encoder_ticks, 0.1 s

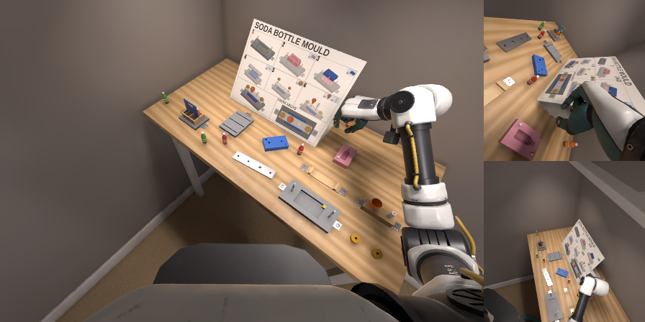R joints 22 35 104 61 -84 -45, 521 -319 117, 24 -5 -97, 55 83 9, 9, tips 15 30 125, 15 63 126, 7 44 74, -10 40 66, -21 39 60. Torso joints 425. Base. Camera 64 -4 615, 55 1 -84, 1 -100 0
2297,2446,3230,2739,1097,1530,9,15,30,125,15,63,126,7,44,74,-10,40,66,-21,39,60,425,0,0,2048

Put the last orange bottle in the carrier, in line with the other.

2293,2511,3179,2792,1155,1420,9,15,30,125,15,64,126,6,44,74,-10,40,66,-21,39,59,425,0,0,2048
